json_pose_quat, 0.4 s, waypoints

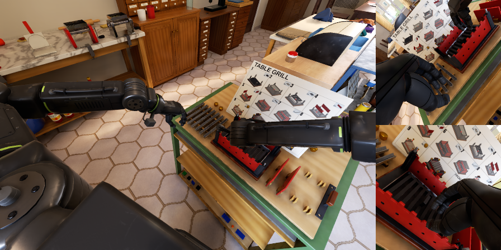R 524 17 139, 6 -2 -100, 96 -29 6, 18, tips 13 24 105, 20 54 106, 5 55 105, -9 34 55, -18 33 49. L 431 260 214, 8 -6 -99, -82 57 -10, 16, tips 13 -25 104, 20 -53 105, 5 -54 105, -8 -34 55, -18 -33 50. Base. Head 29 49. Camera 121 42 639, 57 32 -75, 49 -87 0
{"right": {"position": [0.524, 0.017, 0.139], "rotation": [0.023, 0.802, 0.596, 0.017], "gripper": 0.018, "thumb": [0.013, 0.024, 0.105], "index": [0.020, 0.054, 0.106], "middle": [0.005, 0.055, 0.105], "ring": [-0.009, 0.034, 0.055], "little": [-0.018, 0.033, 0.049]}, "left": {"position": [0.431, 0.260, 0.214], "rotation": [0.023, -0.464, 0.884, -0.047], "gripper": 0.016, "thumb": [0.013, -0.025, 0.104], "index": [0.020, -0.053, 0.105], "middle": [0.005, -0.054, 0.105], "ring": [-0.008, -0.034, 0.055], "little": [-0.018, -0.033, 0.050]}, "base": [0.000, 0.000, 0.000], "head": [0.515, 0.850]}

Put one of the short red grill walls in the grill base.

{"right": {"position": [0.520, -0.049, 0.154], "rotation": [0.019, 0.633, 0.774, 0.012], "middle": [0.005, 0.055, 0.106]}, "left": {"position": [0.431, 0.259, 0.214], "rotation": [0.023, -0.464, 0.884, -0.046], "thumb": [0.012, -0.025, 0.105]}}
